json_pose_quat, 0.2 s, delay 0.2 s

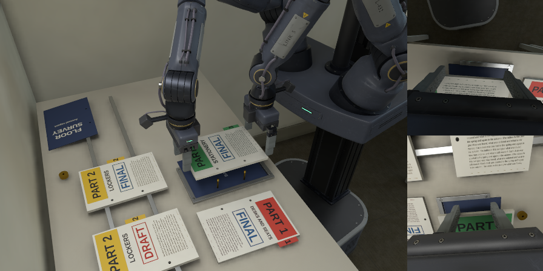R 566 -18 826, 2 0 -100, -23 -97 0, 57. L 343 36 822, -3 1 -100, 24 97 1, 110. Base. Camera 938 590 1510, -45 -62 -65, -81 59 0
{"right": {"position": [0.566, -0.018, 0.826], "rotation": [0.001, 0.993, -0.118, 0.009], "gripper": 0.057}, "left": {"position": [0.343, 0.036, 0.822], "rotation": [0.014, -0.118, -0.993, -0.006], "gripper": 0.110}, "base": [0.000, 0.000, 0.000]}

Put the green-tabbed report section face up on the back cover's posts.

{"right": {"position": [0.566, -0.008, 0.806], "rotation": [-0.001, 0.993, -0.114, 0.001]}, "left": {"position": [0.353, 0.042, 0.806], "rotation": [0.003, -0.118, -0.993, -0.002]}}
